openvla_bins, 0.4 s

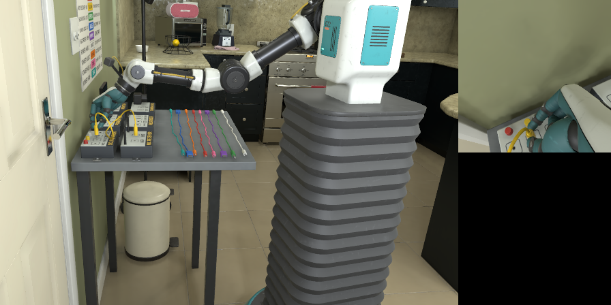R -427 -89 1334, -17 93 -34, -85 4 53, 0, tips 8 36 124, 16 56 125, 7 45 63, -10 43 56, -22 42 51. Base. Camera 1338, 6 -94 -34

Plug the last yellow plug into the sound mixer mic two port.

128 132 130 128 127 130 0 128 128 128 128 128 128 128 128 128 128 128 128 128 128 128 128 128 128
